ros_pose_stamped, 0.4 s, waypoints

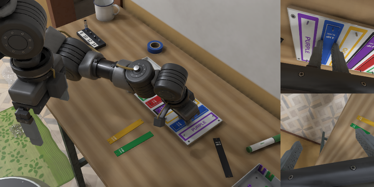R 457 8 275, 0 0 -100, 0 100 0, 110. L 710 280 25, 22 28 -94, -80 61 0, 19. Camera 734 -327 746, -18 67 -72, 97 26 0
right_pose: {position: {x: 0.4567, y: 0.0080, z: 0.2745}, orientation: {x: 0.000, y: 1.000, z: 0.000, w: 0.000}}
right_gripper: {position: 0.1100}
left_pose: {position: {x: 0.7097, y: 0.2804, z: 0.0248}, orientation: {x: -0.437, y: 0.882, z: 0.077, w: 0.161}}
left_gripper: {position: 0.0188}

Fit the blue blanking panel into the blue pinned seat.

right_pose: {position: {x: 0.4570, y: 0.0082, z: 0.2744}, orientation: {x: 0.000, y: 1.000, z: 0.000, w: 0.000}}
left_pose: {position: {x: 0.7103, y: 0.2805, z: 0.0296}, orientation: {x: -0.437, y: 0.882, z: 0.077, w: 0.160}}
left_gripper: {position: 0.0318}
